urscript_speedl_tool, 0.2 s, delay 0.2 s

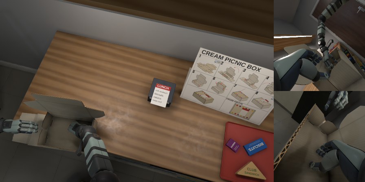R -291 1077 207, -1 100 -1, -85 0 53, 33, tips 14 14 104, 17 59 105, 4 60 105, -10 63 102. L -472 981 197, 68 73 -4, -73 68 -3, 43, tips 13 -11 105, 18 -67 105, 3 -67 105, -11 -67 102. Base. Camera 1952, 0 93 37, 100 0 0

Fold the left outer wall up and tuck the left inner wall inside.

speedl(in_tool([0.000, 0.000, 0.000, 0.00, 0.00, 0.00]), a=5) # right
rq_move(198) # right
set_thumb([0.000, -0.010, 0.005]) # right
set_index([0.000, 0.000, 0.000]) # right
set_middle([0.000, 0.000, 0.000]) # right
set_ring([0.000, 0.000, 0.000]) # right
speedl(in_tool([-0.008, 0.039, -0.050, -0.06, -0.38, -0.86]), a=5) # left
rq_move(112) # left
set_thumb([0.000, 0.000, 0.000]) # left
set_index([0.000, 0.000, 0.000]) # left
set_middle([0.000, 0.000, 0.000]) # left
set_ring([0.000, -0.008, 0.000]) # left
set_base([0.000, 0.000, 0.00])
